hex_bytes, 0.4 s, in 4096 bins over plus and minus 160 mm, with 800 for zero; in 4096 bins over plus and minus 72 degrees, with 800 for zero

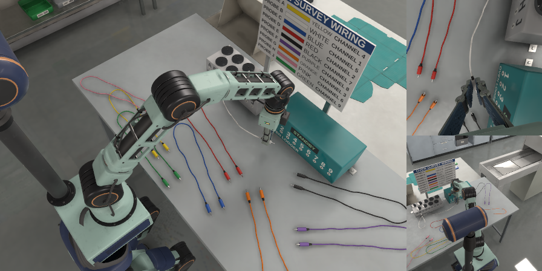R 206 1061 678, 1 100 0, 48 0 88, 10. Base. Camera 1134, -2 84 55, 100 2 0

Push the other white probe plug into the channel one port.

9248617E77F480A34CFFF800800800
